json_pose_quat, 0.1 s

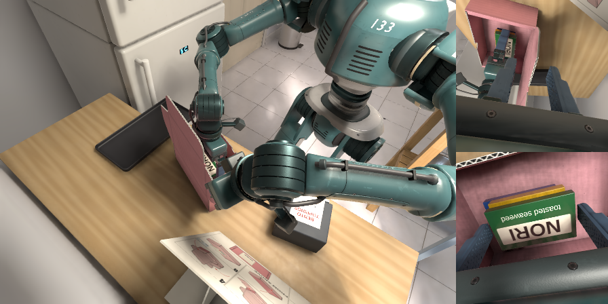R 496 -52 43, 0 1 -100, 3 100 1, 110. L 567 127 215, -1 -49 -87, 100 -2 1, 40. Base. Camera 728 333 647, -39 -50 -78, -83 56 6
{"right": {"position": [0.496, -0.052, 0.043], "rotation": [0.000, 0.015, 1.000, 0.004], "gripper": 0.110}, "left": {"position": [0.567, 0.127, 0.215], "rotation": [0.181, 0.692, 0.675, -0.181], "gripper": 0.040}, "base": [0.000, 0.000, 0.000]}

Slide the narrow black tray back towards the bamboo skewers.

{"right": {"position": [0.493, -0.049, 0.090], "gripper": 0.070}}
